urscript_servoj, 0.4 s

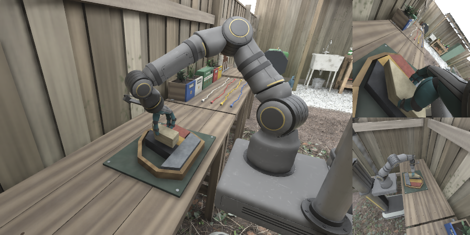R joints 26 39 62 104 -54 96 158, 413 53 942, 0 -1 -100, -24 -97 1, 46, tips 13 9 105, 18 68 105, 3 68 105. Torso joints 539. Base. Camera 116 556 1260, 40 -81 -42, -89 -45 3
servoj([0.4561, 0.6807, 1.0901, 1.8206, -0.9419, 1.6815, 2.7616])
rq_move(109)
set_thumb([0.013, 0.009, 0.105])
set_index([0.018, 0.068, 0.105])
set_middle([0.003, 0.068, 0.105])
set_torso([0.539])
set_base([0.000, 0.000, 0.0000])

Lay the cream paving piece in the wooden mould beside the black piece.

servoj([0.1050, 0.7009, 0.8507, 1.6341, -0.7933, 1.6897, 2.8265])
rq_move(156)
set_thumb([0.015, 0.042, 0.096])
set_index([0.017, 0.045, 0.100])
set_middle([0.003, 0.057, 0.102])
set_base([0.000, 0.000, 0.0001])
